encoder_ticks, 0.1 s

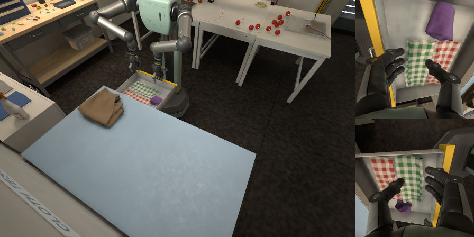R joints 87 27 -116 127 -71 -27 9, 372 -112 839, 16 0 -99, -99 0 -16, 45, tips 0 -32 145, 23 30 147, 0 31 147, -23 31 147. L joints 84 32 -117 129 -69 -36 3, 374 136 823, 22 -1 -97, 97 -2 22, 45, tips 0 32 145, 23 -30 147, 0 -30 147, -23 -30 147. Torso joints 763. Base. Camera 1330 866 1824, -53 -29 -80, -48 88 0
3038,2350,731,3494,1239,1736,2148,45,0,-32,145,23,30,147,0,31,147,-23,31,147,3000,2412,713,3511,1265,1637,2078,45,0,32,145,23,-30,147,0,-30,147,-23,-30,147,763,0,0,2048

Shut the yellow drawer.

3081,2350,705,3524,1254,1747,2169,45,0,-33,145,23,31,146,0,31,147,-23,31,147,3011,2422,709,3535,1252,1623,2094,45,0,33,145,23,-30,147,0,-30,147,-23,-30,147,764,0,0,2048
